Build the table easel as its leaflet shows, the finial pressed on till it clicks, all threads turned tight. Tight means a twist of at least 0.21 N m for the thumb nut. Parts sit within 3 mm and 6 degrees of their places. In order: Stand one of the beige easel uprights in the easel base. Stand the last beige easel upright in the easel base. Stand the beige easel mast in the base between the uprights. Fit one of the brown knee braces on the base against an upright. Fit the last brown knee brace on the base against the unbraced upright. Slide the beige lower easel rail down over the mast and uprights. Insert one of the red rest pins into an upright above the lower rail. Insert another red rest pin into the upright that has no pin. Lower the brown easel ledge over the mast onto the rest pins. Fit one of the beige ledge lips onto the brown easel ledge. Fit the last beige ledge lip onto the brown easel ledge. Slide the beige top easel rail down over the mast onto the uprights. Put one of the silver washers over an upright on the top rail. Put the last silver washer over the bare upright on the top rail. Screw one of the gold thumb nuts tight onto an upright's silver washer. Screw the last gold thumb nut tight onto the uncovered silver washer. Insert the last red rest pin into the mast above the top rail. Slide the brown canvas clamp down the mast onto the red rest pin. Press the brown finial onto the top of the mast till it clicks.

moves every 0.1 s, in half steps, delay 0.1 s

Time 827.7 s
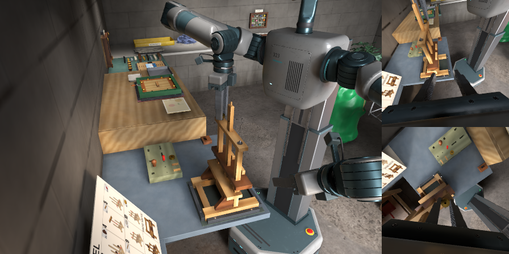C531 R529614455500600500550500587026e487535529 L568628385481566573597500526060e662590364

hold
hold
hold
hold
R500498503500542500500
R500498503500582500500
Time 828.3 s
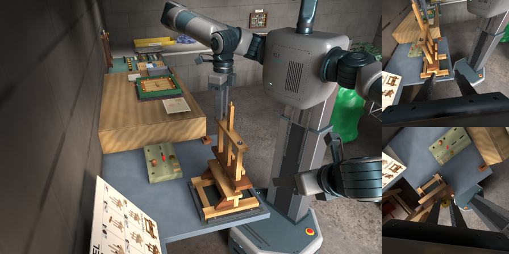C531 R529614455500600500554500584026e487535529 L568628385481566573597500526060e662590364

R500498503500614500500e516466501
R502498504500624500500
R502498504500626500500
R502498504500628500500
R500498503500628500500e525458497
